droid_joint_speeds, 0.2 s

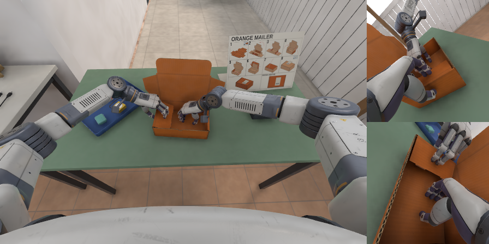R joints 69 29 -96 83 86 -36 -20, 558 -25 797, 1 0 -100, 34 94 0, 41, tips 15 20 124, 21 75 125, 4 76 125, -12 78 122, -28 81 109. L joints 54 38 -65 73 118 -65 -80, 554 118 846, -3 -31 -95, 7 95 -31, 41, tips 15 -20 124, 23 -75 125, 6 -77 126, -10 -40 65, -21 -39 59. Torso joints 703. Base. Head 0 55. Camera 120 1 1404, 58 0 -81, 0 -100 0

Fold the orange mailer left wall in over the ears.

[0.00, -0.01, 0.00, -0.01, 0.00, 0.00, 0.00, 0.53, 0.000, 0.000, 0.000, 0.000, 0.000, 0.000, 0.000, 0.000, 0.000, 0.000, 0.000, 0.000, 0.000, 0.000, 0.000, 0.24, -0.05, -0.31, 0.16, -0.55, 0.06, 0.51, 0.77, 0.000, -0.010, -0.002, 0.002, 0.009, -0.005, 0.000, 0.013, -0.002, 0.000, 0.000, 0.000, 0.000, 0.000, -0.005, 0.000, 0.000, 0.000, 0.00, 0.00, 0.00]
